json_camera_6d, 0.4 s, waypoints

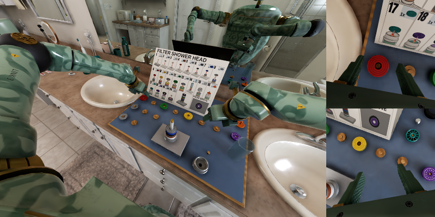R 211 41 460, -4 29 96, 100 -5 5, 64. L -128 -96 702, 26 34 90, 86 35 -37, 64. Base. Camera 493, 0 -71 -71
{"right": {"position": [0.211, 0.041, 0.460], "rotation": [-0.065, -0.957, 0.284, 0.997, -0.052, 0.053], "gripper": 0.064}, "left": {"position": [-0.128, -0.096, 0.702], "rotation": [0.442, -0.874, 0.202, 0.859, 0.348, -0.375], "gripper": 0.064}, "base": [0.000, 0.000, 0.000]}

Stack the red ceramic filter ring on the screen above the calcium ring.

{"right": {"position": [0.211, 0.041, 0.460], "rotation": [-0.065, -0.957, 0.284, 0.997, -0.052, 0.053], "gripper": 0.064}, "left": {"position": [-0.129, -0.077, 0.720], "rotation": [0.442, -0.874, 0.202, 0.859, 0.348, -0.375], "gripper": 0.064}, "base": [0.000, 0.000, 0.001]}
